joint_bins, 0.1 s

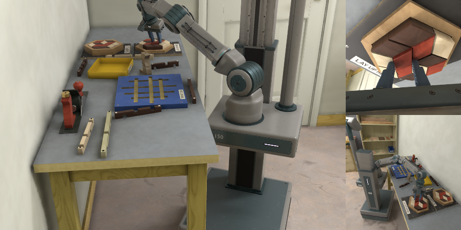R joints 106 58 -46 48 18 68 52, -400 -559 61, -43 4 -90, -10 -100 0, 34. Torso joints 335. Base. Camera 1485 251 648, -83 -32 -45, -35 94 -2

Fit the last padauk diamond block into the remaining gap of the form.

128 128 128 128 128 128 128 113 128 128 128 128
